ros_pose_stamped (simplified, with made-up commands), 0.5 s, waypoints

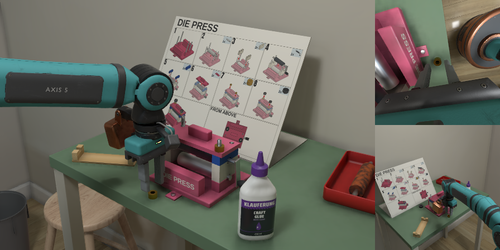R 496 -308 40, 0 0 -100, -97 26 0, 34. Camera -274 -767 578, 82 40 -41, 43 -90 -1
pose: {position: {x: 0.4962, y: -0.3081, z: 0.0397}, orientation: {x: 0.610, y: -0.793, z: 0.000, w: 0.001}}
gripper: {position: 0.0340}

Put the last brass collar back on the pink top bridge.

pose: {position: {x: 0.4958, y: -0.3085, z: 0.0133}, orientation: {x: 0.610, y: -0.793, z: 0.000, w: 0.000}}
